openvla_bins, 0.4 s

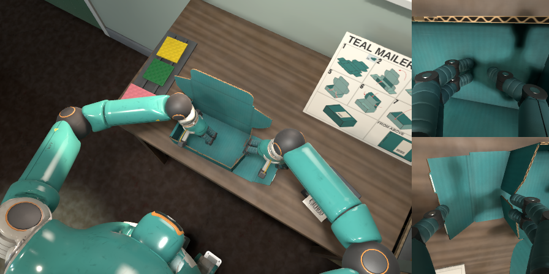R 176 63 983, -9 21 97, -88 -47 2, 84, tips 0 -53 145, 12 48 147, -12 48 147. L -6 -2 1075, 29 34 89, -82 -40 42, 18, tips 0 18 145, 12 -17 147, -12 -18 147. Base. Camera 1042, -8 -31 -95

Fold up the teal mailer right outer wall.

121 121 115 132 118 130 141 128 130 128 128 128 128 128 128 128 128 128 128 128 128 128 70 128 128 128 128 128 128 128 128 128 128 128 128
